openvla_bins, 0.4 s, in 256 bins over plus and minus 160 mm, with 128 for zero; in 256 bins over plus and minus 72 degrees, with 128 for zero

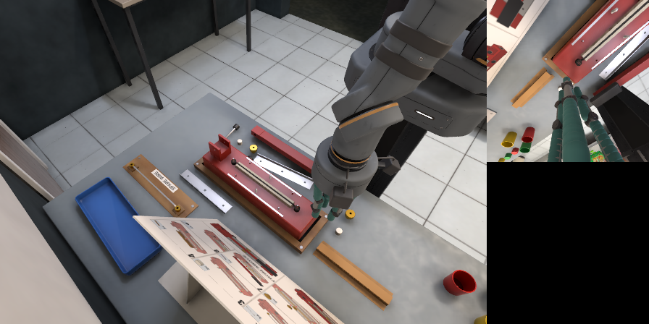R 179 107 629, 4 59 81, -73 -53 42, 24. Base. Camera 665, -3 -59 -80

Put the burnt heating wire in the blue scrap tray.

92 116 133 128 128 128 47 128 128 128
